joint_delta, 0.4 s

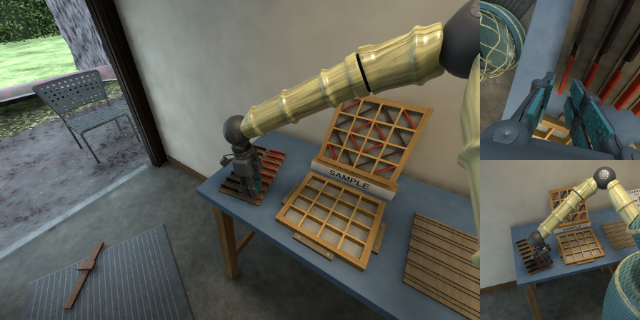R joints 124 10 51 106 118 68 5, 665 1 63, -7 -19 -98, 94 -33 0, 26. Torso joints 593. Base. Camera 172 -46 608, 76 13 -64, 14 -99 -4

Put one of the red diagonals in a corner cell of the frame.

R483494492494485488500500
